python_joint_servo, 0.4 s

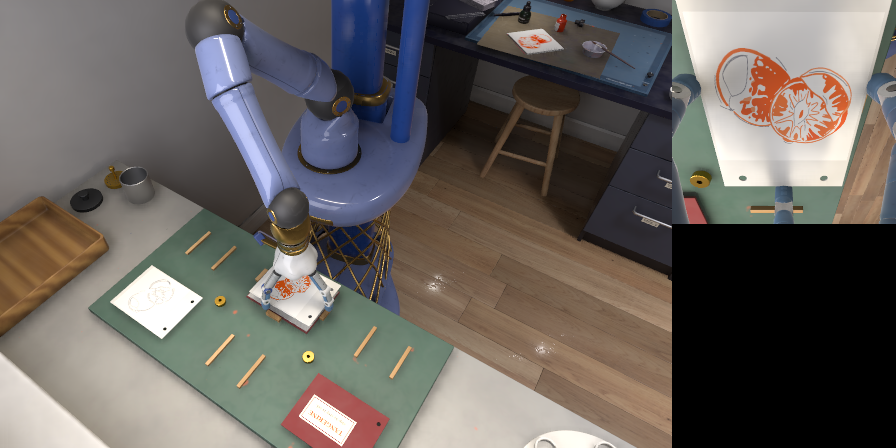R joints 39 43 56 127 123 -40 102, 417 58 56, 1 4 -100, -72 70 2, 136, tips 0 -77 147, 67 38 147, -64 37 147. Torso joints 523. Base. Camera 965 325 949, -63 -21 -75, -33 95 0
arm.servo_j([0.676, 0.749, 0.972, 2.219, 2.152, -0.691, 1.775])
arm.gripper.move(0.136)
arm.move_thumb(0.000, -0.077, 0.147)
arm.move_index(0.067, 0.038, 0.147)
arm.move_middle(-0.064, 0.037, 0.147)
torso.move(0.523)
base.move(0.000, 0.000, 0.000)

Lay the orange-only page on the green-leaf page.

arm.servo_j([0.678, 0.758, 0.941, 2.230, 2.123, -0.671, 1.779])
arm.gripper.move(0.121)
arm.move_thumb(0.000, -0.073, 0.147)
arm.move_index(0.062, 0.035, 0.149)
arm.move_middle(-0.061, 0.035, 0.148)
